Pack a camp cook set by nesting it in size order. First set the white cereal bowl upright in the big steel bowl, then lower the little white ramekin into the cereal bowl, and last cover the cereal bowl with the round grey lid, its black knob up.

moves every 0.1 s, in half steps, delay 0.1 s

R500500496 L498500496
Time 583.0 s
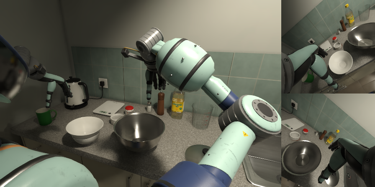C522 R514557393501600500536500593096t515488623i521606624m504606625r487607622e560547319 L415571404500600501463500407096t515512623i521394624m504394625r487393622e337570374

L498504499500496500500t500497501i500503501m500504500r500504500
R498498496 L495512504497488501500t500493501i500507501m500507500r500507500e508504507
L492526509492480502500t500490501i500510501m500510500r500510500e504498505
L489536515489472503500t500489500i500511500m500511500r500511500e506498506
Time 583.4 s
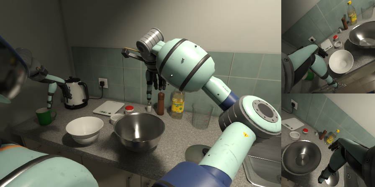C522 R514557393500600500536500593096t515488623i521606624m504606625r487607622e560548319 L414573405499600499469499405093t515507624i521400626m504399625r488398622e337570373

L488544516489468503500t500489500i500510500m500511500r500511500e506498506
L487548518489466503500t500489500i500510500m500511500r500511500e504490505
L486548520488466500500t500489500i500510500m500511500r500511500e504492505
L486546520488466500500t500489500i500511500m500511500r500511500e513494510
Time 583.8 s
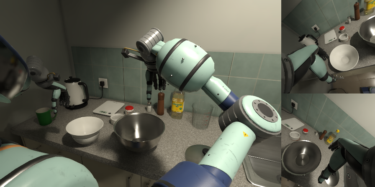C522 R514557393500600500536500593096t515488623i521606624m504606625r487607622e560548319 L412582409498600490489490401069t515495624i521411626m504411625r488411622e336567372

L487544518487466499500t500495500i500502500m500501500r500505500e520504514
L487542518488466498500t501480497i500510499m500505499r500505500e522508515
L487540518488466498500t500501500i500502500m500502500r500502500e520504514
L486536517488466498500t500499500i500504500m500505500r500503500e517508514
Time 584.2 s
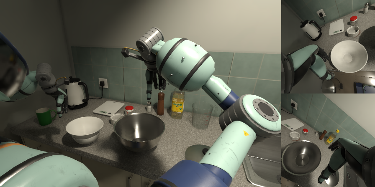C522 R514557393500600500536500593096t515488623i521606624m504606625r487607622e560547319 L410592413503598480514480403050t515484624i521420625m504418625r488420622e335566372

L487528515487466495500t500496500i500504500m500502500
L486530513485466494500t500501500i500501500m500502500
L489518515486466492500e522504515
L489518512486468492500i500498500e518496513
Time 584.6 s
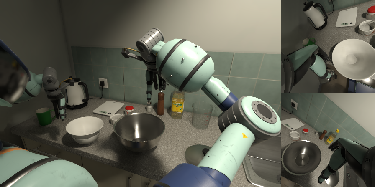C522 R514557393500600500536500593096t515488623i521606624m504606625r487607622e560548319 L407600417514595471540468414040t515479624i521426625m504423625r488423622e336568373

L489514512486468492500e516498512
L487512511485468489500e518508513
L489506512486468488500e516510512
L487508511488468489500e515510511
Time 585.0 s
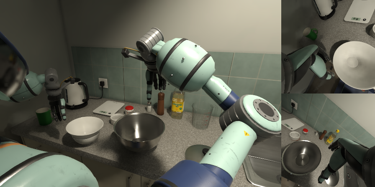C522 R514557393500600500536500593096t515488623i521606624m504606625r487607622e560547319 L405603420528589466557455431044t515483624i521424625m504423625r488423622e336567373

L488506509488468489500
L488506509489468487500
L489506507490468485500
L489506507490468485500
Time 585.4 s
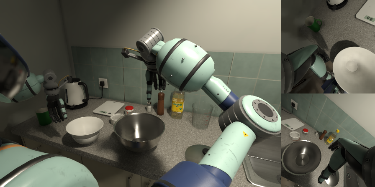C522 R514557393500600500536500593096t515488623i521606624m504606625r487607622e560547319 L404605423545583466566444451044t515483624i521424625m504423625r488423622e335568372

L487506506491468483500
L488506509491468483500
L488506509494468483500
L489508507494468483500
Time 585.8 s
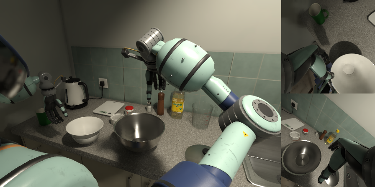C522 R514557393500600500536500593096t515488623i521606624m504606625r487607622e560547319 L402606426562574474568433472044t515483624i521424625m504423625r488423622e332569370

L488506505496470484500
L488504505497472482500
L492504502497476485500
L495504501499482490500
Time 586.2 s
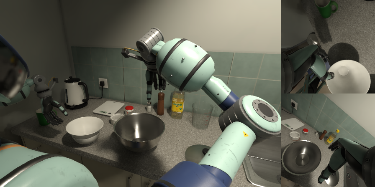C522 R514557393500600500536500593096t515488623i521606624m504606625r487607622e560547319 L400607428575564487563423489044t515483624i521424625m504423625r488423622e328570365

L497502501500490496500
hold
hold
hold
hold
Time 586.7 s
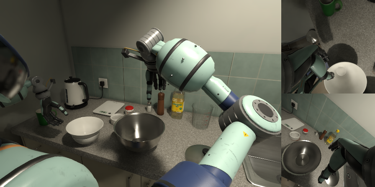C522 R514557393500600500536500593096t515488623i521606624m504606625r487607622e560547319 L400608429578562491562421493044t515483624i521424625m504423625r488423622e326570364

L499498495
L497496494
hold
hold
L502500497
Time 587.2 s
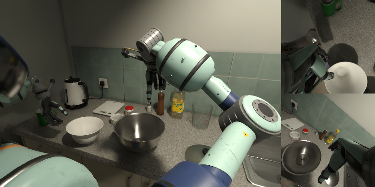C522 R514557393500600500536500593096t515488623i521606624m504606625r487607622e560547319 L400607429578562491562422493044t515483624i521424625m504423625r488423622e326570363

L510512499t500496500i500504500m500504500r500504500
L518526501t500495500i500505500m500505500r500505500
L522534501r500505500
L523538499t500496500i500505500m500505500r500505500
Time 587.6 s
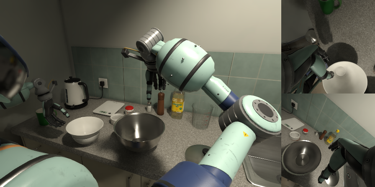C522 R514557393500600500536500593096t515488623i521606624m504606625r487607622e560547319 L403611429578562491562421493037t515480624i521428625m504427625r488427622e327571364

L522536498t500497500i500505500m500505500r500505500
L516532496t500497500i500505500r500505500
L515528495t500497500i500505500m500505500r500505500
L512524495t500497500i500505500m500505500r500505500
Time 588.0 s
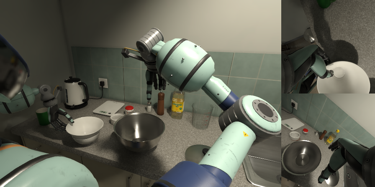C522 R514557393500600500536500593096t515488623i521606624m504606625r487607622e560547319 L407619429578562491562422493028t515476624i521433625m504433625r488432622e330574366

Lt500496500i500505500r500505500
L499504497i500505500m500505500r500505500
Lt499496500i500505500m500505500r500505500
Lt499496500i500505500m500505500r500505500
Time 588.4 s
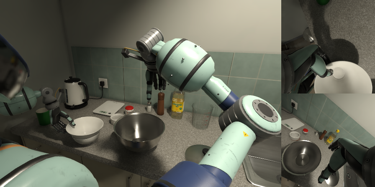C522 R514557393500600500536500593096t515488623i521606624m504606625r487607622e560547319 L409622429578562491562421493019t516472624i521439625m504438625r488439622e330576366

Lt500496500i500505500m500505500r500505500
Lt500496500i500505500m500505500r500505500
Lt500496500i500502500m500505500r500505500
Lt500496500i500500499m500505500r500505500
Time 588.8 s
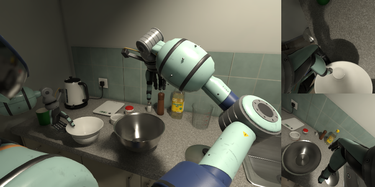C522 R514557393500600500536500593096t515488623i521606624m504606625r487607622e560547319 L409622429578562491562422493010t515468624i521444626m504444625r488444622e330576366

Lt500496500m500505500
Lt500496500m500500499
Lt500495500m500499499
Lt500495500i500499500
Lt500499499m500502499r500501500
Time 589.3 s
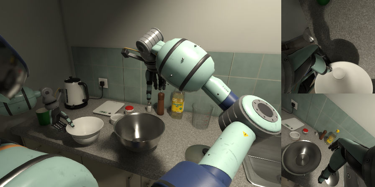C522 R514557393500600500536500593096t515488623i521606624m504606625r487607622e560547319 L409622429578562491562421493003t515462624i521443625m504445626r488449622e330576366

Lt502484494i499509497m500507497
Lt504469484i499518492m501512494
Lt506460475i499523488m501515492r501507496
Lt506461476r501508496
Li498521489
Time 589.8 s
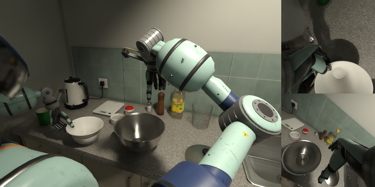C522 R514557393500600500536500593096t515488623i521606624m504606625r487607622e560547319 L409622429578562491562422493000t516459623i521446624m504446625r488450621e330576366

Lm501515492r501506497
hold
Lr501505498
hold
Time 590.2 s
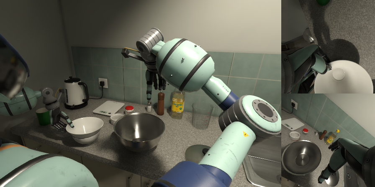C522 R514557393500600500536500593096t515488623i521606624m504606625r487607622e560547319 L409622429577563491562422493000t515459623i521446624m502447625r487451621e330576367

hold
L498494499t505462477i499522489r501502499
hold
hold
Lr501504498
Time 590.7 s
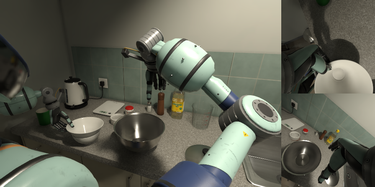C522 R514557393500600500536500593096t515488623i521606624m504606625r487607622e560547319 L409622429577563491562422493000t515459623i520445624m501447625r487451621e331576367

hold
hold
R483506502499508502500t500503501i500497501m500497500r500497500e484494516 L498474496
R463514509496516502500t500507501i500493501m500493500r500493500e472480525 L498452496e517488519
R443520516494522503500t500510501i500490501m500490500r500490500e454462536 L498430499
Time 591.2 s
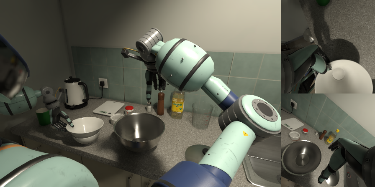C522 R514557393500600500537500593096t515488623i521606624m504606625r487607622e559547320 L409621429577563491562422493000t515459623i520445624m501447625r488451621e331575367

R426528520490530506500t500511500i500490500m500489500r500489500e442454541 L492418498t504463477i500524487r500501499
R418532522489534507500t500510500i500490500m500489500r500489500e428448546 L472424505500496496500
R418534522491536508500t500510500i500490500m500489500r500489500e420450544 L445444512500494496500
R418534522492536507500t500511500i500489500m500489500r500489500e413460543 L419468521499492497500
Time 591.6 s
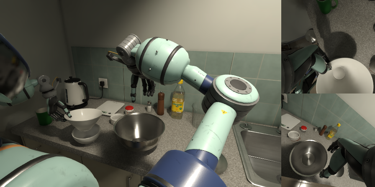C522 R501563397496600494554507584079t515500624i521594625m504595625r488595622e548536327 L408607430577563492563422493000t516459623i520444625m501448624r488453620e330570367

R418534522493536508500t500512500i500489500m500489500r500489500e409486550 L405488526499490497500t503463477m504514492r501502499
R418532522492534509500t500505500i500498500m500499500r500495500e409500550 L401502529499488497500
R420536523492534509500t501519498i500490499m500495499r500495500e404506547 L403508530502488497500
R423536523494536510500t500499500i500498500m500498500r500498500 L409526526502488497500
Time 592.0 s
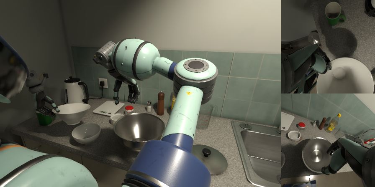C522 R481572403487598488575517563052t515513624i521580626m504581625r488580622e530529335 L387602437578563498563422499000t516458623i520444624m502448625r488453620e325567363

R422536520496536511500t500501500i500497500m500495500r500498500 L414546522501488498500
R426536517496534511500r500499500 L426556517501488498500
R434538515496534511500 L439556514501490498500t502463477
R442538513498536512500 L456544509501492498500
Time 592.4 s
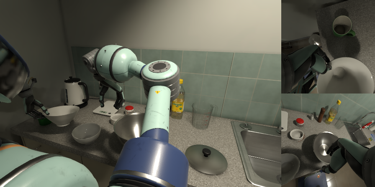C522 R464580409476596489588526540046t515517624i521577625m504578625r488578622e511532343 L369611443578562504562422504000t516458623i520444624m502448625r489454619e322568359

R450538511498536512500 L470530504
R459540504498534512500 L487512499
R465540501499534513500 Lt501464478
R472542500500536512500
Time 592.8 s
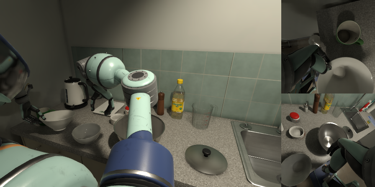C522 R452589413465594494592535515045t515517624i521577625m504577625r488578622e499539347 L362620445578563507562422506000t516458623i520444624m502448625r489454619e322570358

R480542498500536512500 L500494496502498497500
R489542496502534513500
R496544495502536513500
R498544492502536513500
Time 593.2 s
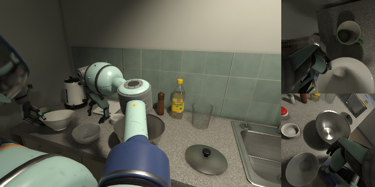C522 R447598414456590505589544490045t515517624i521577625m504577625r488578622e497546348 L362619445578562508562422506000t516458623i520444624m502448625r489454619e321570358

R498544492505534512500
R498544492505534512500
R498542492505536512500e512548502
R498540492506534510500
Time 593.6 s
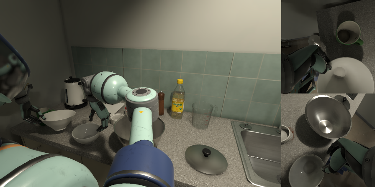C522 R446608414451585519579552469045t515517624i521577625m504577625r488578622e502553349 L362619445578562508562422506000t516458623i520444624m502448625r489454619e321570358

R498538492506530510500
R498530492505522507500
R499518493502516504500 Lt500464478
R499508495501508503500
